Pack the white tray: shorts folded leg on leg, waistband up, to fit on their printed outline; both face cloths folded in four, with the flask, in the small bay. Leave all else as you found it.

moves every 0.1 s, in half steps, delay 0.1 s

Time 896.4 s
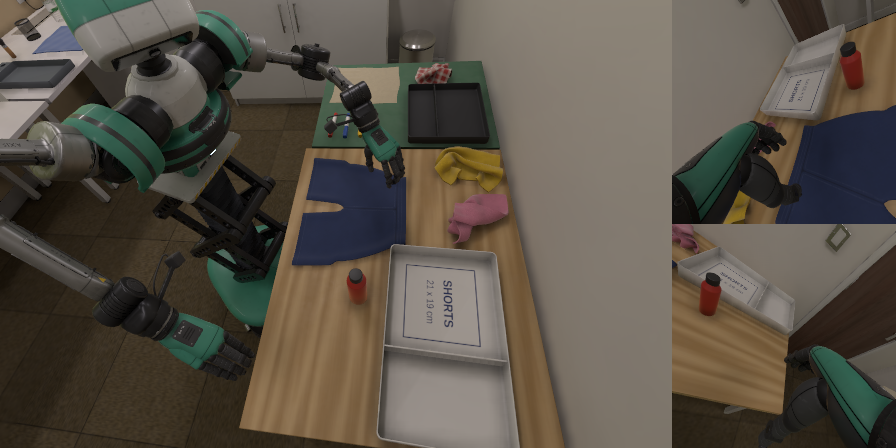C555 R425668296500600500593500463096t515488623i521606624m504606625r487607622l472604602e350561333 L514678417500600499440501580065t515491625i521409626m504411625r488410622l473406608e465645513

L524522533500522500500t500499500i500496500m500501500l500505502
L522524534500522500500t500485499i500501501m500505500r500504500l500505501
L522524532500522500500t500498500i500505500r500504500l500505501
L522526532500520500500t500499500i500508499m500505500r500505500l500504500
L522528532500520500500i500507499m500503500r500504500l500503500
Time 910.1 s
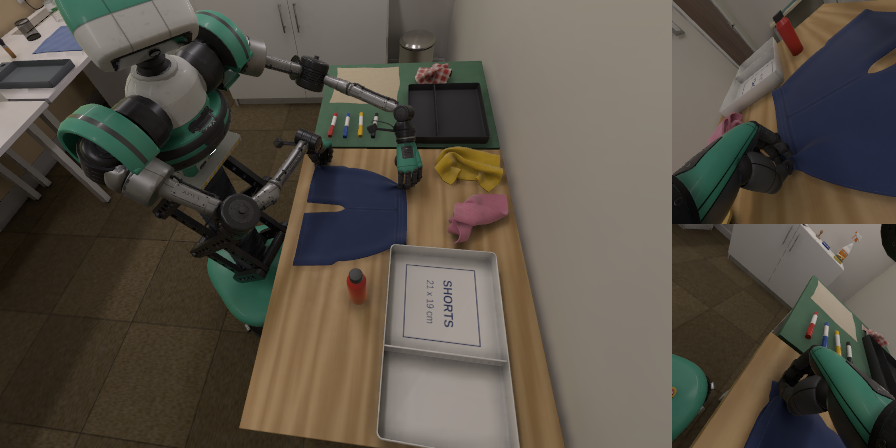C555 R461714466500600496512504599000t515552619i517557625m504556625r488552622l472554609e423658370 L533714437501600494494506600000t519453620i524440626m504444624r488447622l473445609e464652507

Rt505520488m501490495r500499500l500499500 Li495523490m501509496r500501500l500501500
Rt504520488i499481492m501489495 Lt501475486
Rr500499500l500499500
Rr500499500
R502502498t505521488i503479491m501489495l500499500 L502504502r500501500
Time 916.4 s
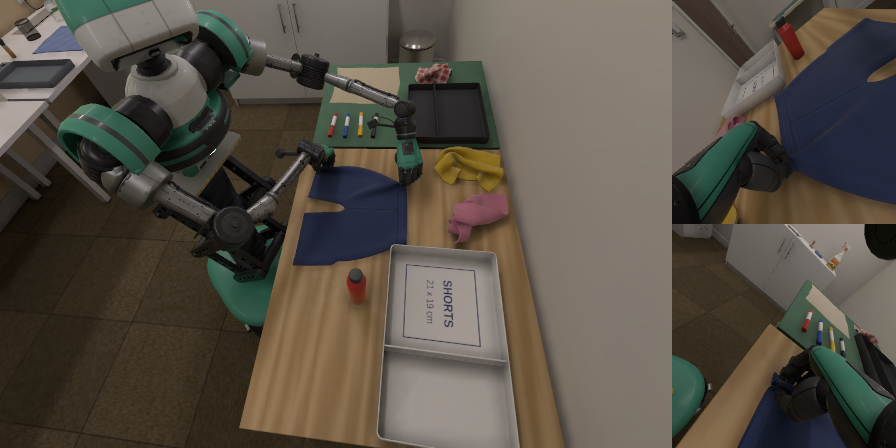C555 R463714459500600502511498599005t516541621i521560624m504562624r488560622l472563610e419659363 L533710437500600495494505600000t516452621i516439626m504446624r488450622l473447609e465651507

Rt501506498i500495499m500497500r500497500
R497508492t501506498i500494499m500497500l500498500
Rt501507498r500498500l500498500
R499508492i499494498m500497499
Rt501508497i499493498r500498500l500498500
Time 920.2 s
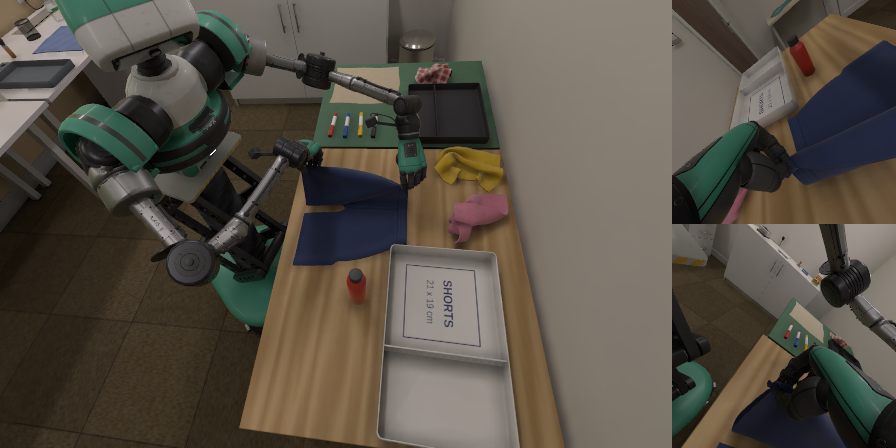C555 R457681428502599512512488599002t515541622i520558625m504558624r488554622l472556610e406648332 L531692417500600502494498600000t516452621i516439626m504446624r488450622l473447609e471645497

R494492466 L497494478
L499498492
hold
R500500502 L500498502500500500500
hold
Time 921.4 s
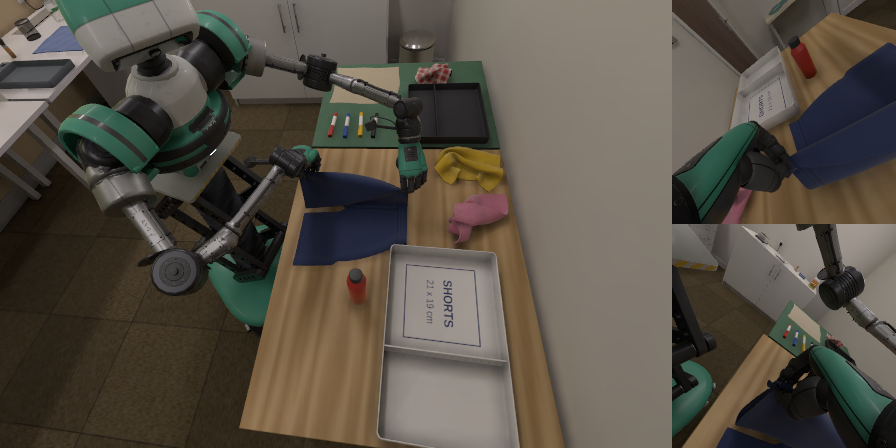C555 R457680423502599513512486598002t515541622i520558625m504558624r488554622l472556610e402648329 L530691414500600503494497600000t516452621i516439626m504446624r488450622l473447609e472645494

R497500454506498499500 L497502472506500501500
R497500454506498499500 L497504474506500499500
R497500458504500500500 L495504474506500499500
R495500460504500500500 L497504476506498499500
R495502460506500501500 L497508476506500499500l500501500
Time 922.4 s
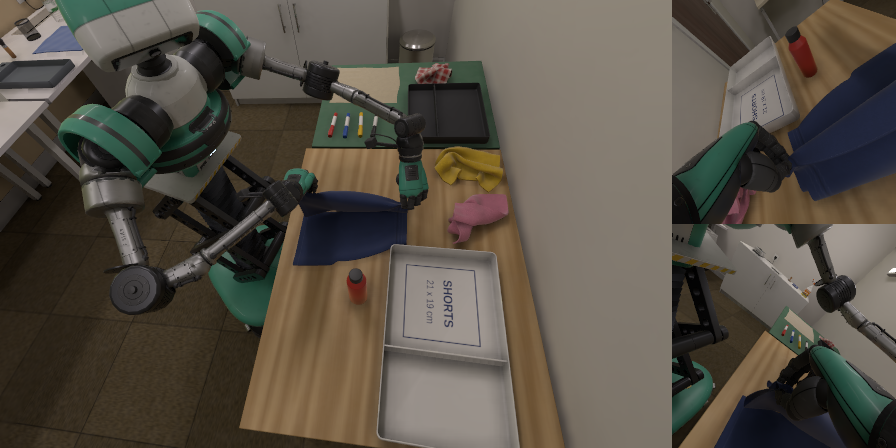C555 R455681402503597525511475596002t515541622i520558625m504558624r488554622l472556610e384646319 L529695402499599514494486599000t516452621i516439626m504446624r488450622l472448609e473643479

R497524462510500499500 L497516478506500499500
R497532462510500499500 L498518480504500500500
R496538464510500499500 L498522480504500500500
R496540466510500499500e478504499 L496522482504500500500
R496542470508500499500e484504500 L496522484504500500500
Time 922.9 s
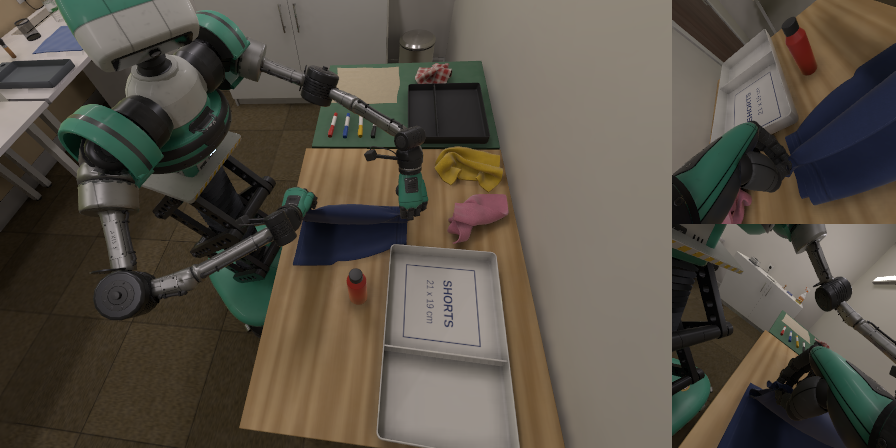C555 R454688392504594533511466594002t515541622i520558625m504558624r488554622l472556610e377648318 L528700396499598519494481598000t516452621i516439626m504446624r488450622l472448609e472642470

R499540476506500499500 L498520486504500500500
R500536480506500499500m500496499 L499518488504500500500
R498532482506500499500 L499514490
R498532486504500500500 L499514490502500500500
R499534488504500500500l500499500 L499514490502500500500
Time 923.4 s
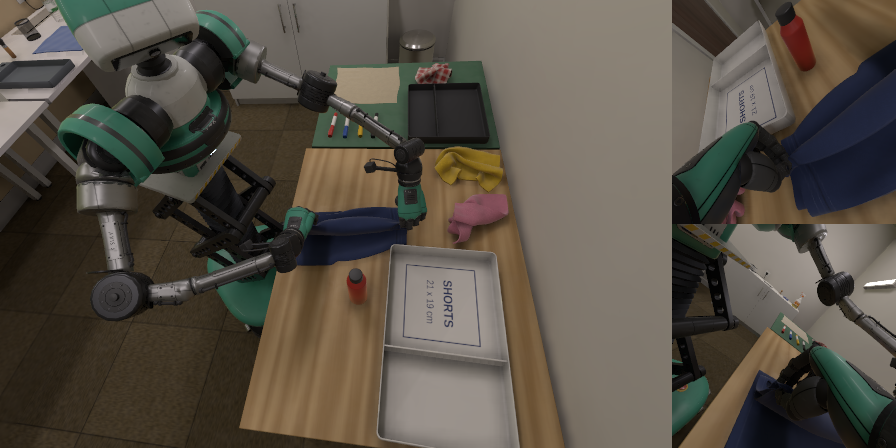C555 R454697387505592539510461592001t515541622i520558625m504557625r488554622l472556610e375650319 L528704393499598522494478597000t516452621i516439626m504446624r488450622l472448609e471642465

R499534488504500500500 L499514492502500500500
R499534488 L499512492502500500500
R499532492502500500500 L499512494502500500500
R500530496 L500510496502500500500
R500518498 L500508500
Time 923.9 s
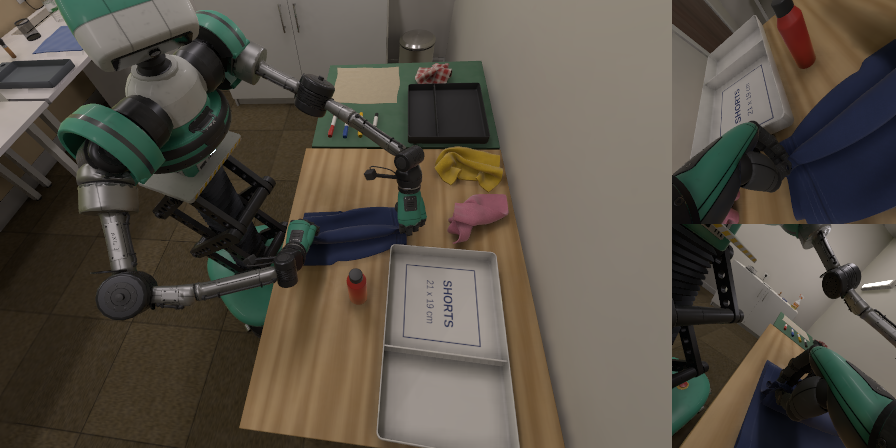C555 R453707384505591542510458590001t515541622i520558625m504557625r488554622l472555610e374654322 L527708391499597524494476597000t516452621i516439626m504446624r488450622l472448609e469641459

R500506500 L500502500
hold
hold
hold
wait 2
R501480508498500500500 L500492504
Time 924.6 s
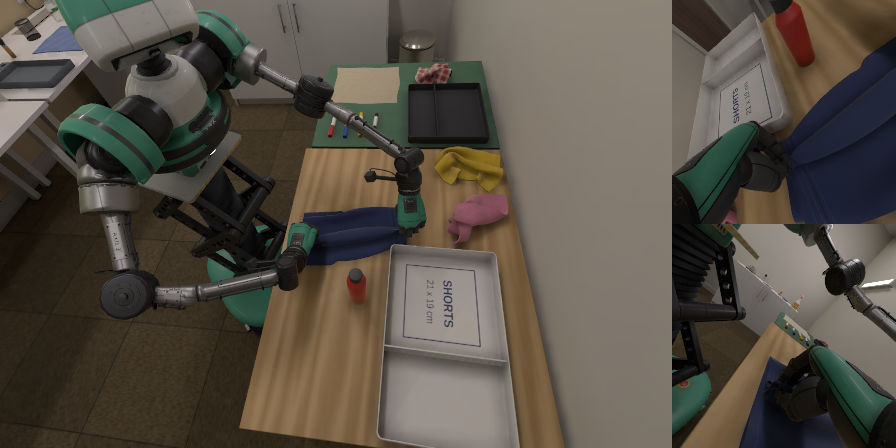C555 R453709384505591542510458590001t515541622i520558625m504557625r488554622l472555610e374655322 L527709391499597524494476597000t516452621i516439626m504446624r488450622l472448609e469640458

R502460516494500501500 L501484508498500500500
R501454522492502501500 L501480512
R501458524492502501500e509480489 L502480514496500500500
R501458526494500501500r500499500 L502480514496500500500
R501460528494500501500 L502480514496500500500
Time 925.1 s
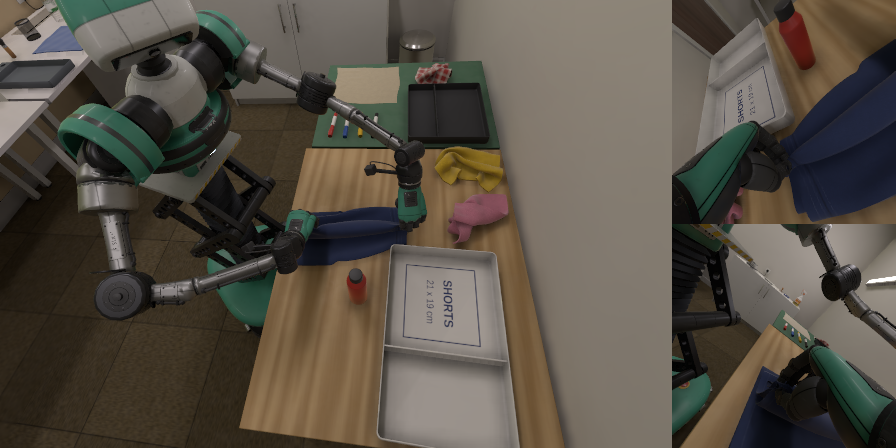C555 R454698389504593536511464593001t515541622i520558625m504557625r488554622l472555610e376650319 L528704394499598522494478597000t516452621i516439626m504446624r488450622l472448609e471642465

R502464530494500501500 L500480514496500500500e510498531
R502466532492500501500 L500482516496500500500
R502466536492500501500 L502482516496500500500
R503468538494500501500 L502482516496500500500
R505470540494500501500t502511496 L502482518496500500500
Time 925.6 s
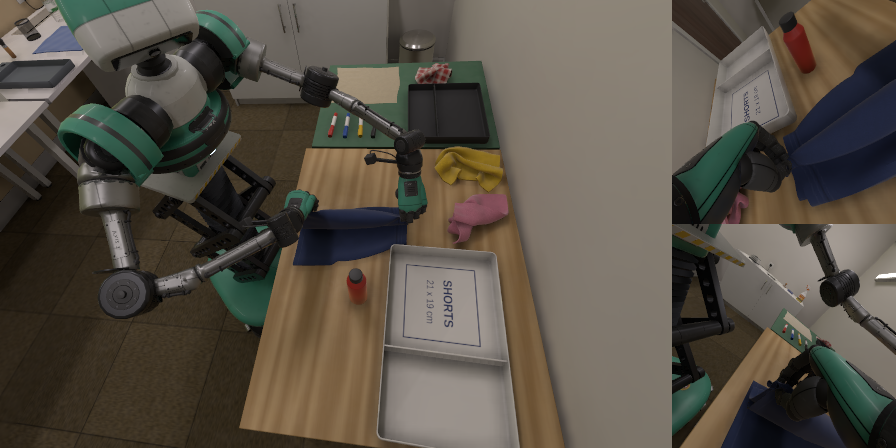C555 R455689398503595530511470595001t515541622i520558625m504557625r488553622l472555610e381649319 L528700398499598518494482598000t516452621i516439626m504446624r488450622l472448609e472642473

R505472544494500501500 L500484518496500500500
R503472546494500501500 L500484518494500499500
R503476544494500501500 L502484520
R501486528 L502488514498500500500
hold
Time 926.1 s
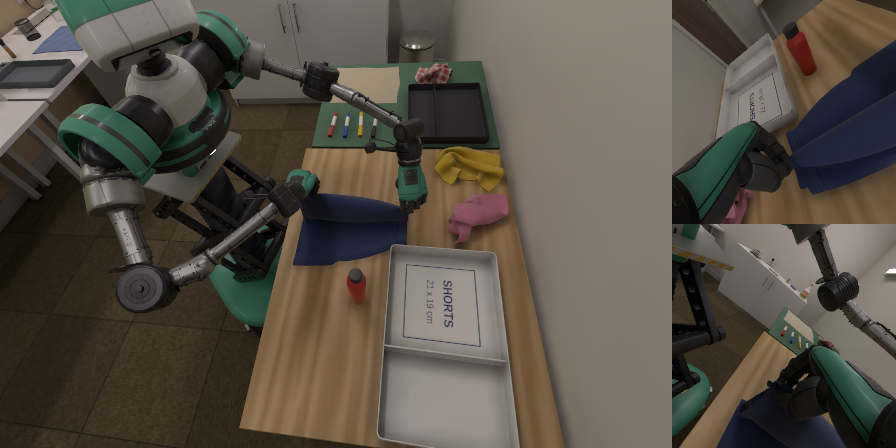C555 R456684408503597525511475596001t515541622i520558625m504557625r488553622l472555610e388649322 L529696402499599515494485599000t516452621i516439626m504446624r488450622l472448609e473643479

R500498500
hold
hold
hold
hold
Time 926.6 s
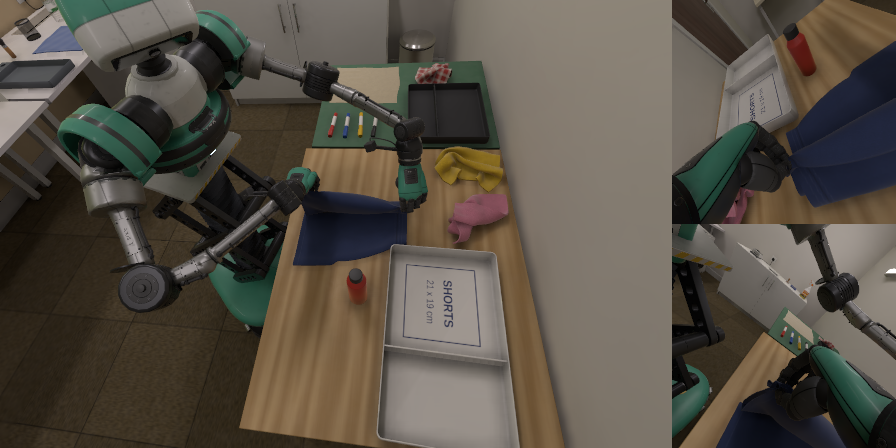C555 R456683408503597525512475596001t515541622i520558625m504557625r488553622l472555610e389649322 L529696402499599515494485599000t516452621i516439626m504446624r488450622l472448609e473642480

hold
R498500500498500500500
hold
R500498500
hold
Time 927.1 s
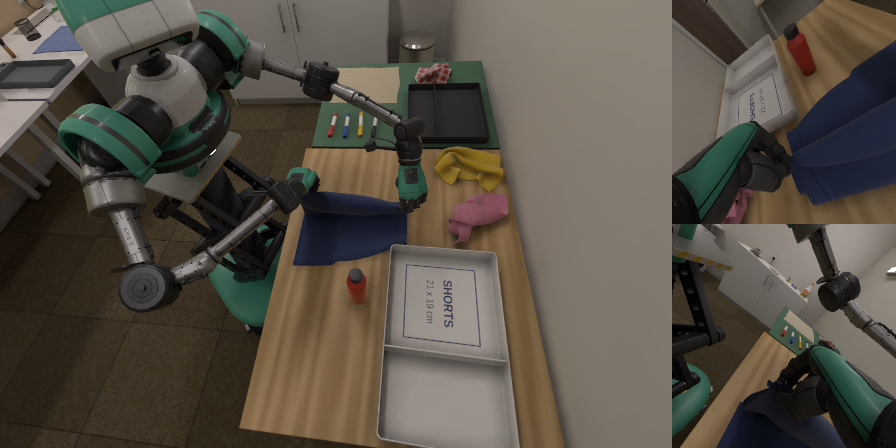C555 R456683408502597524512476596001t515541622i520558625m504557625r488553622l472555610e389649322 L529696402499599515494485599000t516452621i516439626m504446624r488450622l472448609e473642480

R500498502
R499498510 L500498504498500500500
R498498518500500498500 L499494508
R500498518 L499494508
R499498512 L501498506
R500500500 L500502500
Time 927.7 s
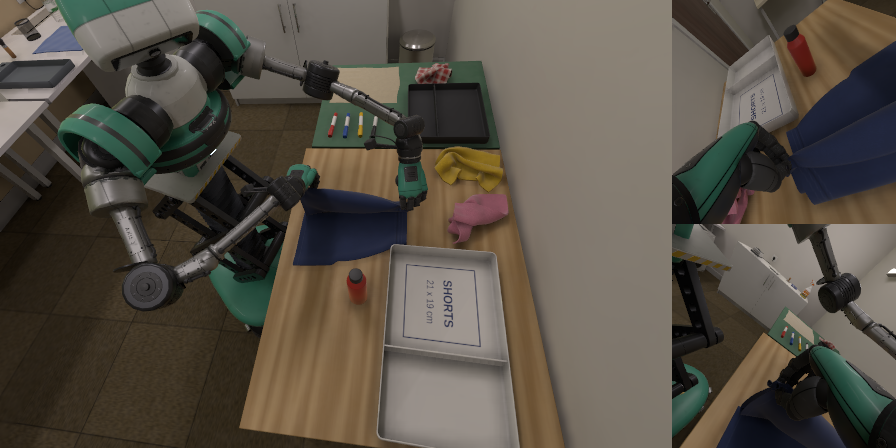C555 R456683411503597524511476596001t515541622i520558625m504557625r488553622l472555610e390649323 L529695403499599514494486599000t516452621i516439626m504446624r488450622l472448609e473643481

R499502488 L499504494
R497508476502500500500e484492488 L497506488502500500500
R496510466504500500500 L498508484504500500500
R497512460506500499500 L498512482506500499500
R495516456506500499500 L498514480
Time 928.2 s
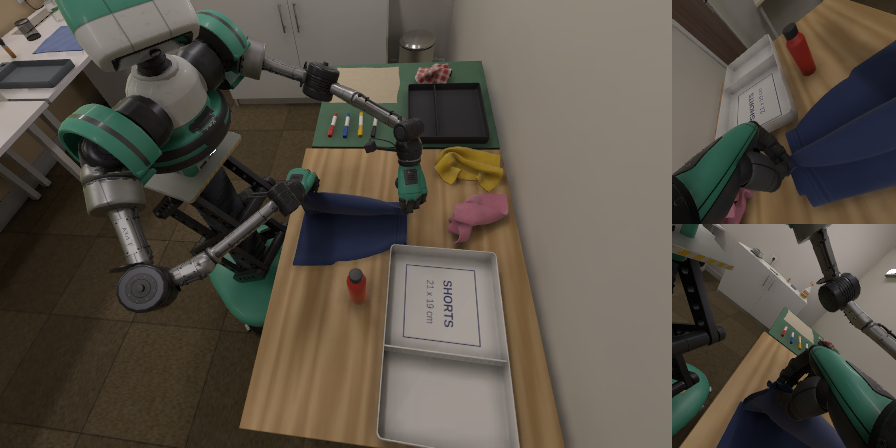C555 R456685406504597526511474596001t515541622i520558625m504557625r488553622l472555610e386648321 L528697401499599515494484599000t516452621i516439626m504446624r488450622l472448609e473643477

R495518458506500499500 L498514480504500500500
R496518462506498499500 L498514482504500500500
R498520464506500499500 L498514484504500500500
R496526466506500499500 L498514486
R496530466506500499500 L498514486502500500500
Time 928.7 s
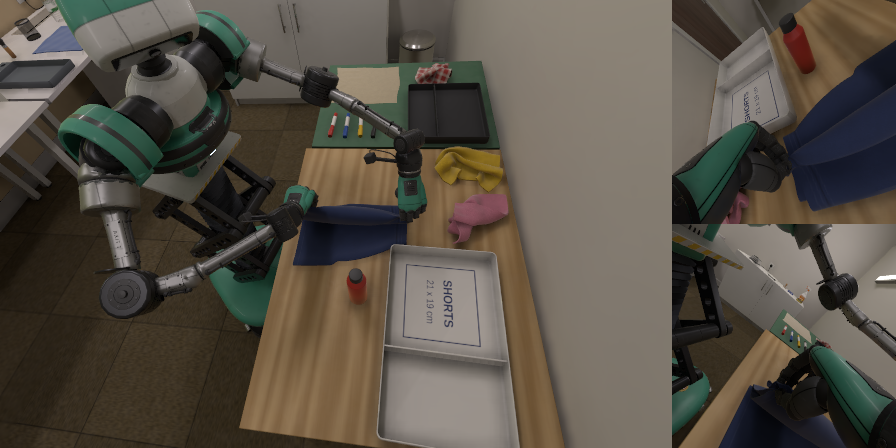C555 R454690396504595532511468594001t515541622i520558625m504557625r488553622l472555610e379649319 L528701396499598519494481598000t516452621i516439626m504446624r488450622l472448609e472642470

R496532468506500501500 L499516488504500500500
R497534472506500501500 L499516488504500500500
R497532478504500500500 L501514490
R498532484504500500500 L499512490502500500500
R499530488504500500500 L499512492
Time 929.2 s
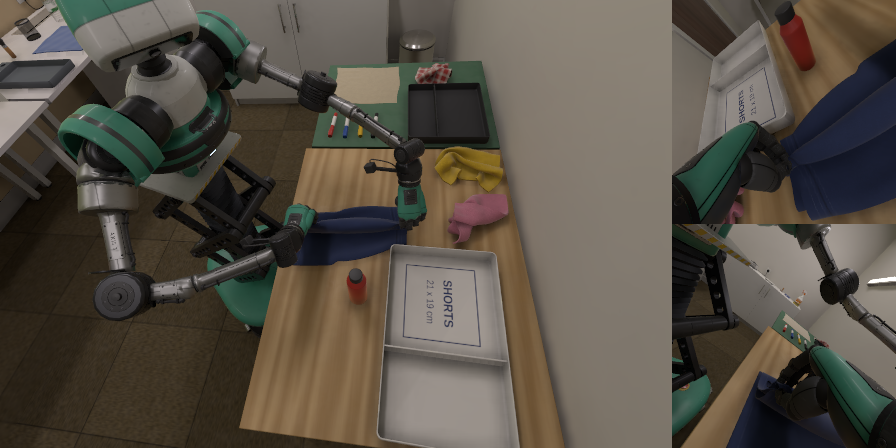C555 R454698389504593536511463592001t515541622i520558625m504557625r488553622l472555610e375650319 L528705393499598522494478597000t516452621i516439626m504446624r488450622l472448609e471642465

R499530492506500499500 L499512492502500500500
R499530492 L499512494
R497530494504500500500 L499510494502500500500
R498528496504500500500 L500510498
R500518498 L500506498
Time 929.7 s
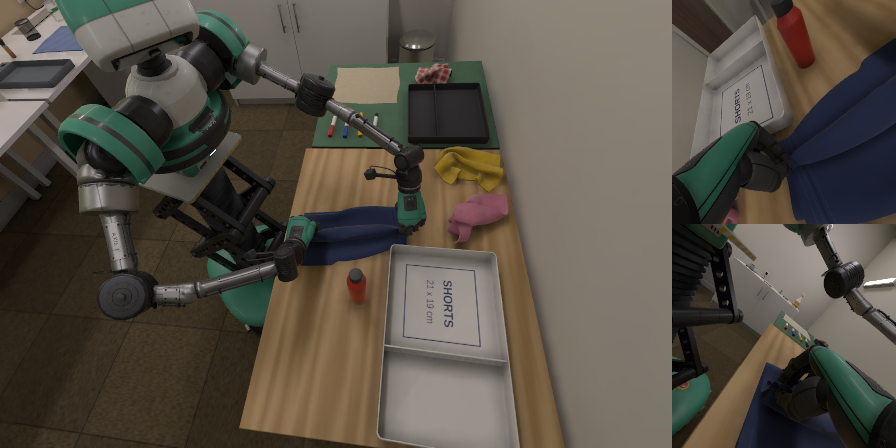C555 R453707386505591541511459591001t515541622i520558625m504557625r488553622l472555610e374654322 L527708392499597524494476597000t516452621i516439626m504446624r488450622l472448609e469641459

hold
hold
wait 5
Rt502509498i500493498 L500500500t503478488i503524491m501507497r500499500l500499500
R498498498t502508498m500497499 Lt501491496i503518494m501502499r500496500l500496500
R498496496t501504499i500496499m500499499r500502500l500502500 L500498498498500500500t500508502i505507498m500496501r500492500l500493500
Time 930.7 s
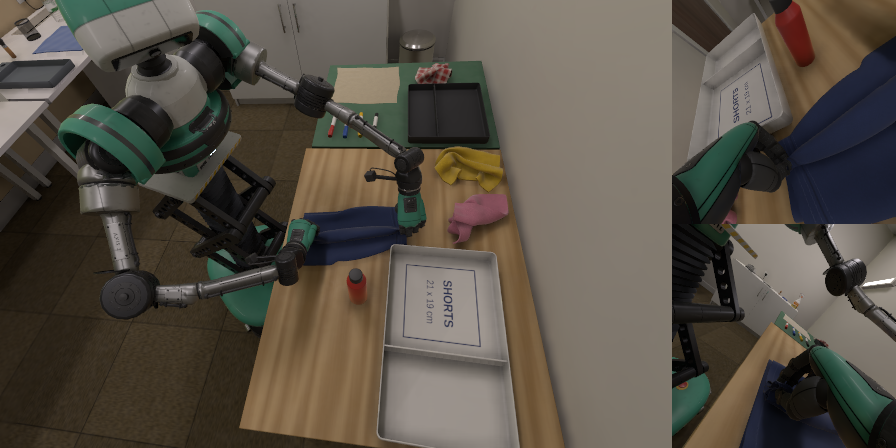C555 R453708386505591541511459590001t515541623i521558625m504557625r488553622l472555610e374655322 L527709392499597524494476597000t516452621i515439626m504446624r488449622l473448609e469641459

R500494496498500500500t501497501i500499500m500501500r500505500l500505500e501490494 L500496498t499512503i506503499m500495501l500495500
R500494496496500500500t500489501i500506500m500506500r500508499l500507500 L500494498498500500500t497518504i503498499m500491501r500491500l499491500
R500494496496500500500t500492501i500503500m500503500l500506500 L500494498498500500500t498512502i502498499m500496500r500496500l500495500
R500492496496500500500t500489501i500508500m500507500r500509500l500509500 L500494500498500500500t499510501i501493500m500494500r500493500l500493500
R500490496496500498500t500496501i500502500m500502500r500504500l500504500 L498494500496500500500t500501500i500498500m500499500r500498500l501497500
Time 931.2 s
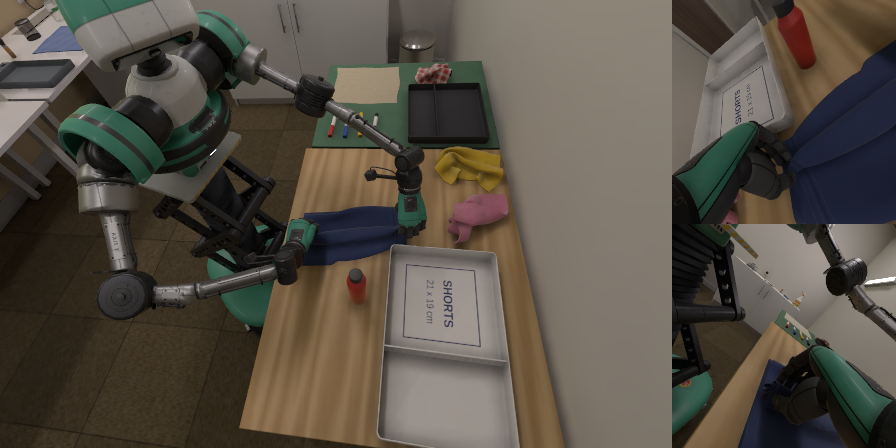C555 R453707385505592539511461591014t515532624i521562625m504562625r488561621l472563610e374653321 L527708391499598522494478597016t515470625i521439625m504438625r488439622l472437609e469641459

R498490496496500498500t500493500i500507500m500507500r500507500l500508500 L498492500t500503500i499494501m500494500r500494500l500493500
R500490496496500500500t500498500i500502500m500502500r500502500l500502500 L500492502496500500500t501500500i499498500m500498500r500498500l500497500
R500488496494500501500t500494500i500507500m500507500r500507500l500507500 L500488502496498500500t500505500i500494500m500494500r500494500l500494500
R500488496492500501500t500498500i500502500m500502500r500502500l500502500 L500486502496498498500t500501500i500499500m500499500r500499500l500499500
R500486496492500501500t500494500i500506500m500506500r500506500l500506499 L500484500496498498500t500506500i500494500m500495500r500494500l500495500
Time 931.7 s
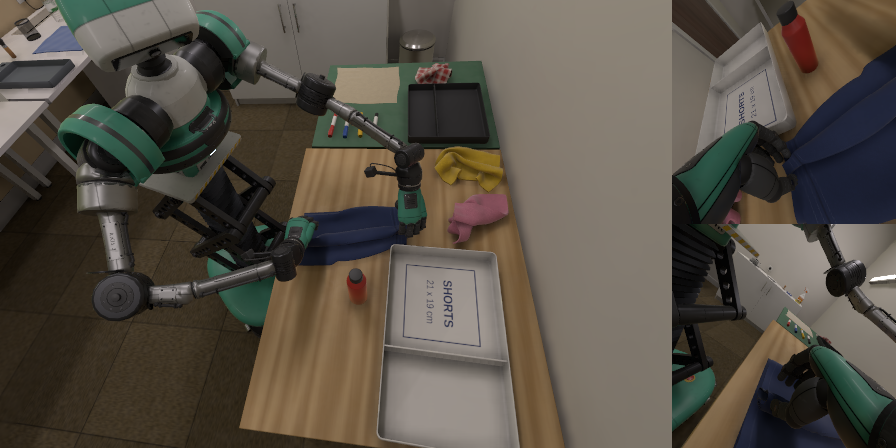C555 R453704384505594534511466593031t515524624i521570625m504570625r488571621l472572610e374650319 L527705391499598518494482598027t515474625i521432625m504432625r488431622l472429609e470642464

R500484496492500501500t500498500i500501500m500502500r500502500l500502499 L498482502496496500500t500502500i500499500m500499500r500499500l500499500
R498482496492500501500t500494500i500506500m500506500r500506500l500506500 L498482502494496501500t500506500i500494500m500494500r500494500l500494500
R498480496492500501500t500498500i500502500m500502500r500502500l500502500 L498480502494496499500t500501500i500499500m500499500r500499500l500498500
R500480496492500501500t501495500i500505500m500505500r500505500l500505500 L498480502494496499500t500505500i500495500m500495500r500495500l500495500
R500480496492502501500t501498500i500501500m500502500r500502500l500502500 L498476502494496499500t500501500i500499500m500499500r500499500l500499500e507498527
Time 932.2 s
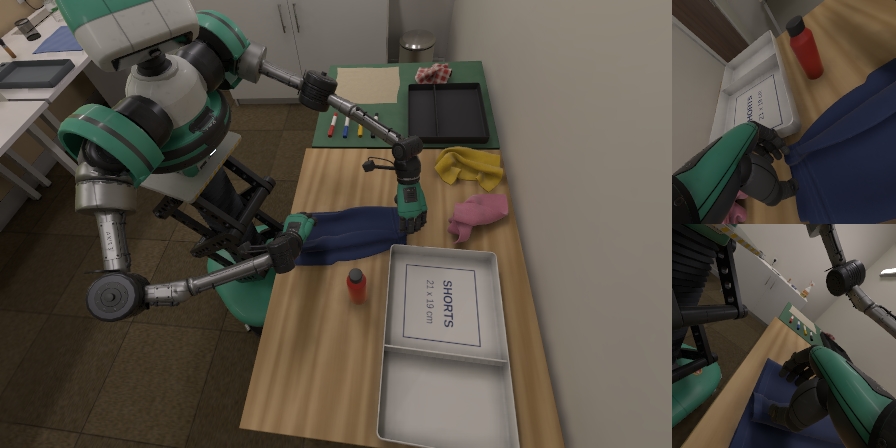C555 R453699382504596527511473596041t515519624i521575625m504575625r487576622l472578609e374647318 L527701391499599513490487599036t515479625i521427625m504427625r488427622l472424610e471643470

R498478498492502501500t500496500i500504500m500504500r500504500l500504500 L497474504492494501500t500504500i500496500m500496500r500496500l500496500
R500474498492504501500i500502500m500502500r500502500l500502500 L495472509492492499500t500502500i500499500m500499500r500499500l500499500
R500472498490506501500t500496500i500504500m500503500r500503500l500503500 L493470511490490499500t500504500i500497500m500496500r500497500l500497500
R500470498490508501500t500498500i500502500 L491468511490490499500t500502500i500499500m500499500r500499500l500499500
R498468498490508503500t500497500i500503500m500503500r500503500l500503500 L490466513490488499500t501503500i500497500m500497500r500496500l500497500
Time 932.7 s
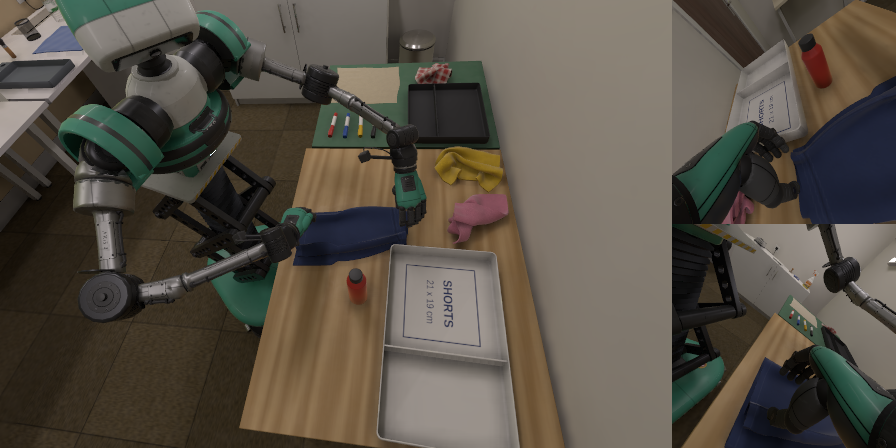C555 R453693381504598519515480597050t515514624i521580625m504580625r487580621l472582609e374645316 L526694392499600506483494598045t514483625i521424625m504423626r488423622l472421610e472644478

R498470498490508503500 L491466511490488499500r500497500
R500482500 L495480507494492499500i500498500
R500494500 L496494502t500501500
hold
hold
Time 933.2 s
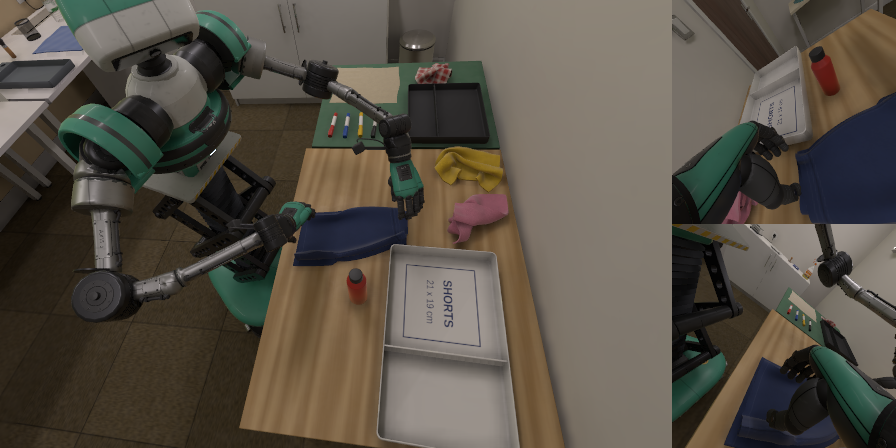C555 R452689381503599514520486597054t515512624i521582625m504582625r487582621l472585609e374642315 L525689394500600500477500597049t515485625i521421625m504421626r488420622l472419610e472645486

R508500499498512502500t500499500r500501500 L491498509498490502500
R516500498498524504500t500497500i500502500m500502500r500502500l500502500 L480498518498480504500t500502500i500497500m500498500r500498500l500497500
R520500496499530506500r500502500e500490496 L475502525499474506500t500503500m500496500r500497500l500496500
R520500496499530506500i500502500m500502500r500502500l500502500 L474502521499474506500i500498500m500498500r500498500l500498500
R521500493499530506500t500498500i500502500m500502500r500502500l500502500 L476502519499474506500t500504500i500497500m500497500r500497500l500497500
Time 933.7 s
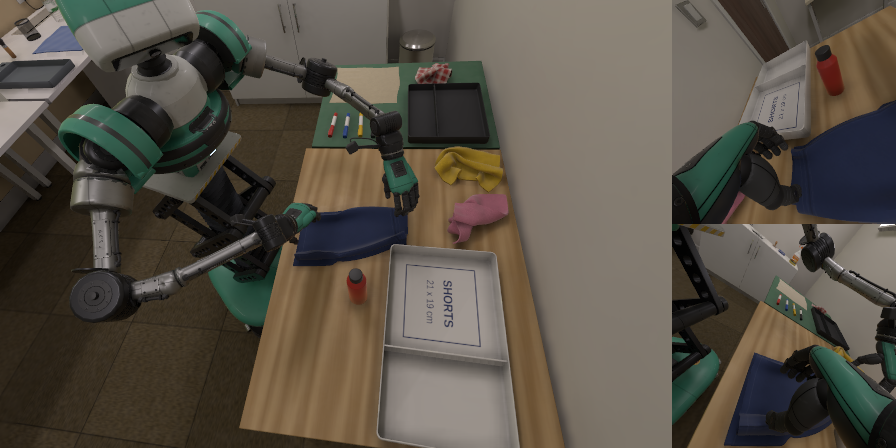C555 R456689380501599513539488591059t515510624i521583625m504584625r487584621l472587609e374640314 L520689398496600499461500592054t515488625i521419625m504418626r488418622l472415610e470647494

R522502495501528506500t500498500i500503500m500503500r500503500l500502500 L476504519497476504500l500498500
R522502495501528506500t500498500 L476506519497476504500t500504500i500496500m500496500r500496500l500497500
R522502495501528506500t500498500i500502500m500502500r500502500l500501500 L476504517498476504500r500498500e491502529
R522502495501526506500t500498500i500502500m500502500r500502500l500501500 L476504515499478506500t500503500i500497500m500497500r500497500l501498499
R522504495500526504500t500497500i500503500m500502500r500502500l500502499 L477504513497478504500t500503500i500497500m500497500r500497500l501498499
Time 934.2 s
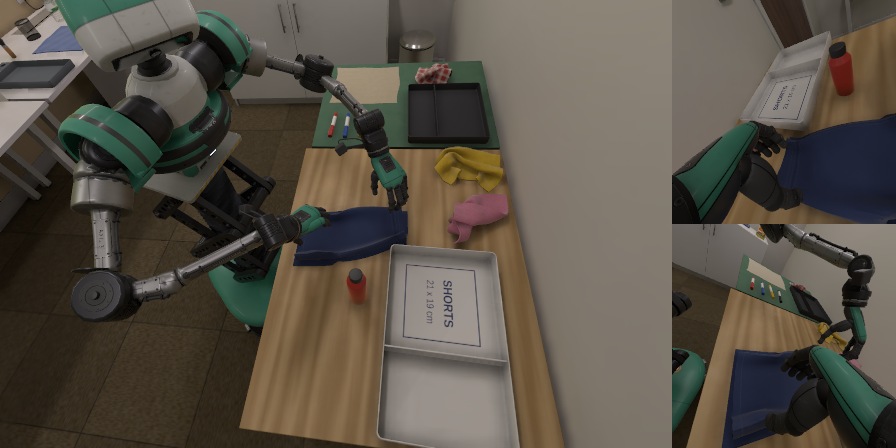C555 R462690378498599513561490579065t515507624i521587625m504587625r487588621l472590609e375641314 L514690403493600495441500581063t515492625i521414625m504414626r488414622l472412610e468649502

R522504495500526504500m500502500r500502500 L477506511497478504500t500503500i500497500m500497500r500497500l500497499
R524504495500524504500t500497500i500502500m501502500r500502500l500502499 L477506509497478504500t500503500i500497500m500497500r500497500l499495498
R524504495501524506500i500502500m501502500r500502500 L477508507497480504500t500503500m500497500r500497500
R524506497503524506500t500498500i500502500m500503500r500502500l499505498 L479508507497480504500t500503500i500497500r500497500l500496499
R526506497502522504500m500502500r500502500 L478508505496480502500i500498500
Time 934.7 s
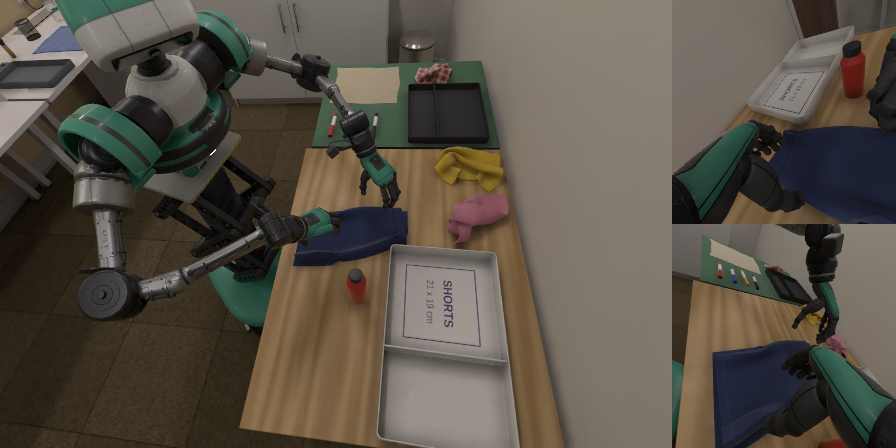C555 R468691377497599516578493562072t515504624i521590625m504590625r487591622l473589609e377642315 L508692405490599489426500568072t515497625i521410626m504410626r487409622l473410609e464652507

R526508497502522504500t500498500i500502500m500502500r500502500l499505498 L478508503496480502500t500502500i500498500m500498500r500498500l499496498
R524510497502522504500 L476510503496482502500
R524514497502522504500t500498500i500502500m500502500r500502500l499505498 L478512503496482502500t500502500i500498500m500498500l500498499
R526516497502522502500 L478516503496482502500r500499500l501500500
R528518497502522502500t500498500i500502500m500502500r500502500l499506498 L478518501496482502500t500502500i500498500m500498500r500498500
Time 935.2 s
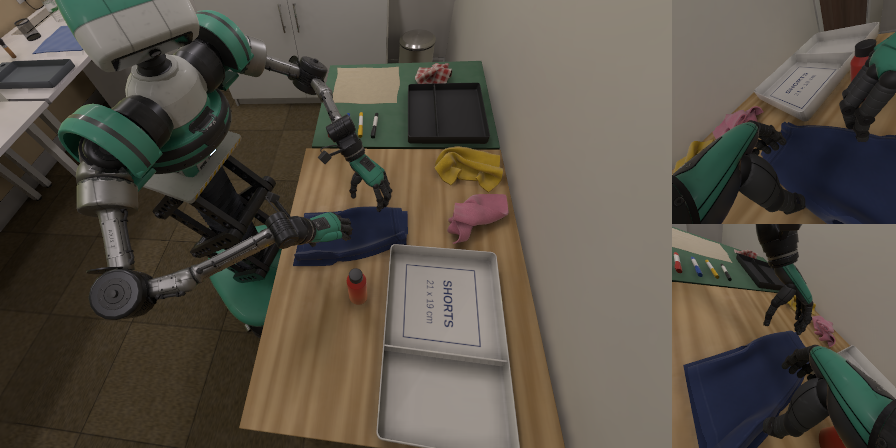C555 R475694377497598519589494545076t515501624i521593626m504593625r487593622l473591609e380645317 L502696405491598484416501554077t515499625i521407626m504407626r487407622l472406607e461656509

R528520497502520504500 L478518499496482502500
R528522497504520503500t500498500m500502500r500502500 L478518499496482500500t500501500i500498500m500498500r500498500l500499500
R528524497504520502500i500501500l500502499 L477520497496484500500i500499500
R528524497502520502500t500498500i500502500m500502500r500502500l500502499 L479522496494484501500t500502500i500498500m500498500r500498500l499497499
R528526497502518502500 L479522494494484501500
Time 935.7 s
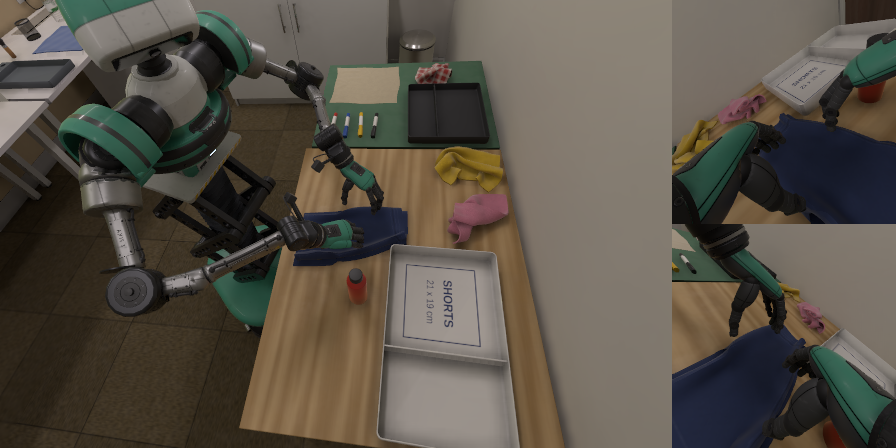C555 R483700376497597523596496528081t514499624i521595626m504595625r487596622l472595607e385649321 L496701405493597478408502540081t515501625i521405626m503405626r487404622l473405607e456661509

R528526497504518502500t501498500i500502500m500502500r500502500 L479524494496484500500t500502500m501498500r500498500l500497499
R530528496504518502500m500501500e516512512 L479524492496486500500i500499500l500498499e487516493
R528526497504516500500 L481524492496486498500m500499500e487514493
R518516498502510500500 L489514495
L496506498
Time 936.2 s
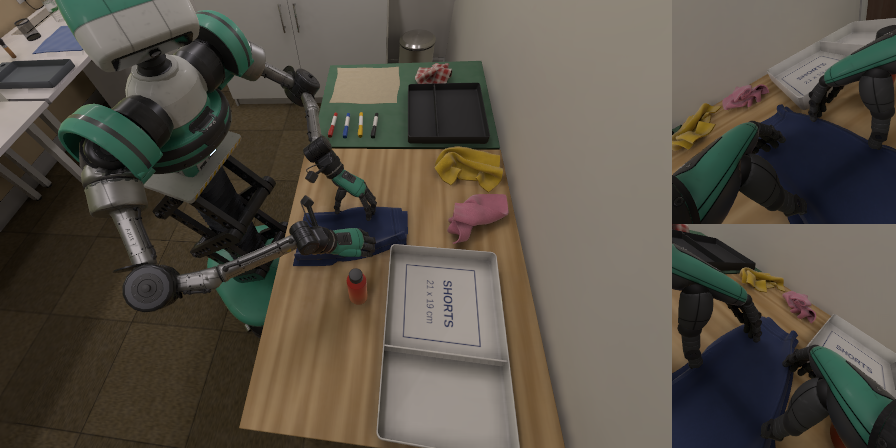C555 R490707375499596527599497514085t515497624i521597626m504597625r487597622l472596607e388652324 L492707403496597474404503528085t515503625i521403626m504403626r487403622l472402606e453665507

L498500500
hold
hold
R500504502 L500504500
R500506504 L500508502
R498508504 L500510502
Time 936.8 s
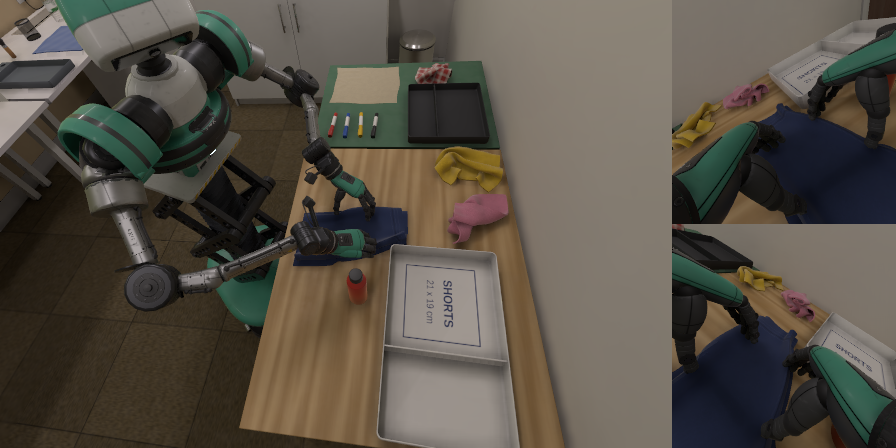C555 R490707375500596526599497514085t515497624i521597626m504597625r487597622l472596607e389652324 L492707403496597474404503528085t515503625i521403626m504403626r487403622l472402606e453665507

R498508502 L500510502
R498510502 L498510502
R498510504498500498500 L498510502
R498510504 L500510502
R500508502 L500508502
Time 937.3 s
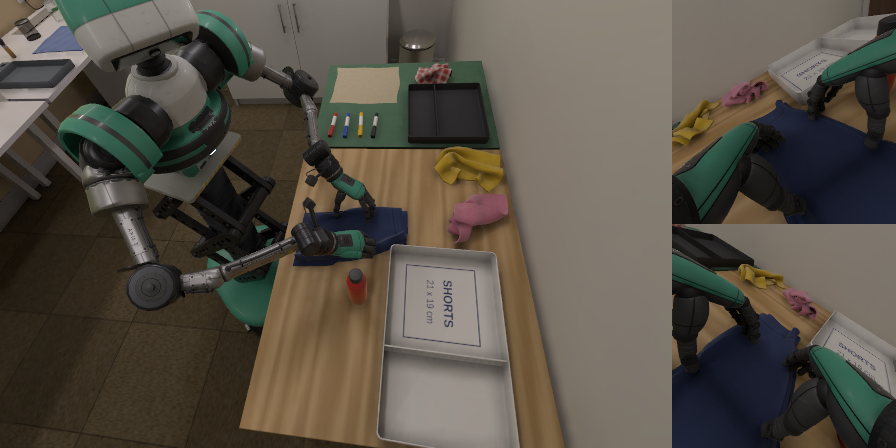C555 R489710376500597526599496514085t515497624i521597626m504597625r487597622l472596607e388654325 L492710404496597474404503528085t515503625i521403626m504403626r487403622l472402606e452666508

R500504500 Lr500501500l500499500
R500502500 L500502500t500495501i500502501m500501500r500505500l500504502
Lt500491501i500505501m500503500
Lt500490501
Lt500492501i500504500
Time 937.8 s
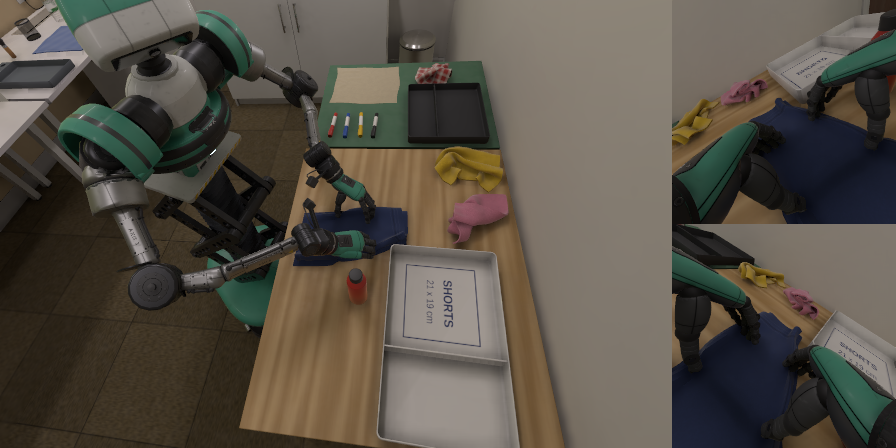C555 R489711376500597526599496514085t515497624i521597626m504597625r487597622l472596607e389654325 L492711404496597474404503528080t515499625i521405626m504404626r487407622l472405607e451666508

R500500500 L498500500t500497500m500502500r500502500l500502501
R500504502 L498504498t500501500m500501500r500503500
R498506502 L500506498t500504499i500499499
R498508502 L500508498t500504499l500502501
R500508502 L500508498t500504499i500498500r500501500
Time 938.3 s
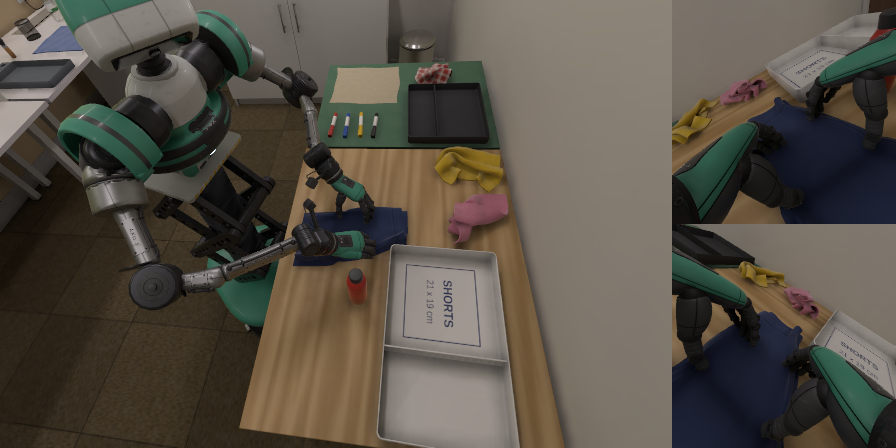C555 R489712377500597526599496514085t515497624i521597626m504597625r487597622l472596607e389654326 L491712403496597474404503528072t515495626i521409626m504407626r487410622l472408608e451666508

R500508502 L500506498i500499500m500501500r500502500
R500506504 L500506498l500501500
R500508504 L500508498
Rt500501500 L500508498
R498508502m500499501r500499500l500501500 Lt500501500
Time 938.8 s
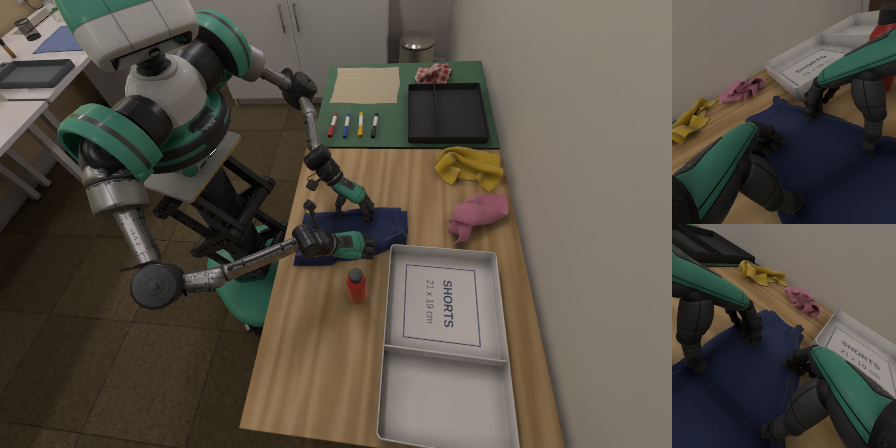C555 R490713377501597525599496514086t515496624i521597626m504596625r487597622l472596607e389655326 L491714403496597474404504528075t515498625i521408626m504408625r487411622l472410609e451667507

Rt500503501r500495500l500498501 L498508498500498502500
Rt500511502i500495501m500496501r500493500l500496502 Lt500502500i500499500m500499500r500497500l500498499
Rt501519501i499491501m500494500 Lt501503500i500498500m500498500r500495500l500495498
Rt501523501i499490501m500493500 Lt501502500i500499500m501500500r500497500l500496499
Ri500493500 Lt501499500i500501500m500501500r500501500l500501501
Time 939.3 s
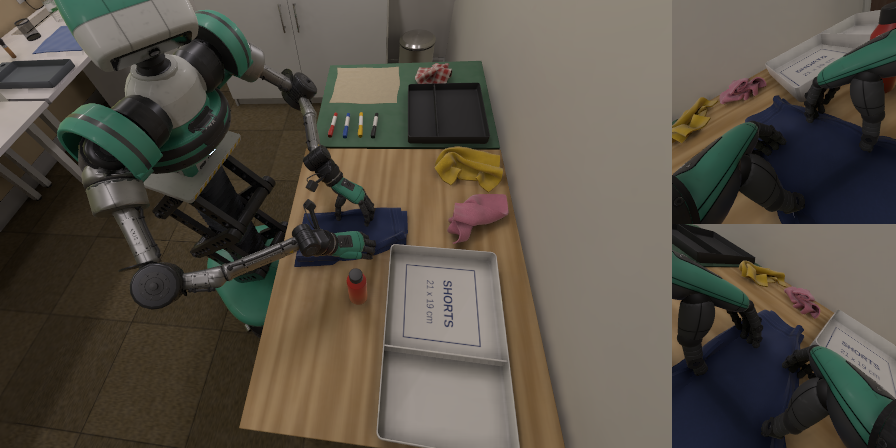C555 R489713377501597525599496514077t516501625i521593626m504594625r487591622l472593608e389655326 L491714403497597474404504527076t514498625i521407626m504407625r487410621l472408608e451667507

Rt500515499i500494500m500493500r500497500l500497501 Lt501492500i500505500m500503500r500502500l500504502
Rt499507499r500495500l500496501 Lt501485500i499508501m500505500
Rt498502499i500498499m500494500r500493500l500496501 Lt501482500i499509501m500506500r500503500l500502501
Rt498498499i500500499r500496500l500499500 Lt500484499i500509500m500507500r500505500l500504500
Rt498493499i500504499m500499500r500501500 Lt500491499m500507500r500507500l501506500
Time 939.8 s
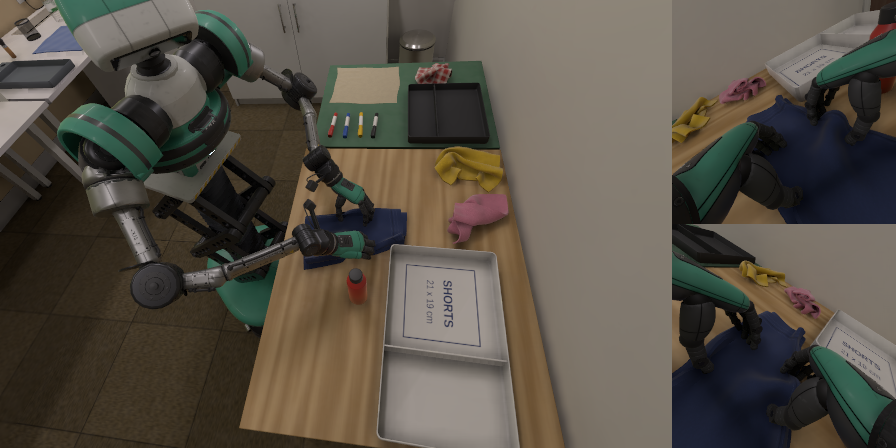C555 R490713377501597525599496514053t517517625i521583626m504588625r487585622l473588609e389655326 L491714403496597474404504527057t516485625i520415627m504411625r488411621l472410609e451667506

Rt498488500i500506500m500502501r500506500l500503499 Lt499496499i500504499m500508500r500510500l500508500
Rt498487500i500506500m499503501l500502500 L500508502i500504499m500509500r500512501l500509500
Rt498488500 L500510502m500508499r500511501l500508500
Rt498490500m499503501l500501500 L500510502500500502500t499500500m500506500l500506500
Rt499492499m499503500l500501499 Li500501500m500504500r499507500l500504500
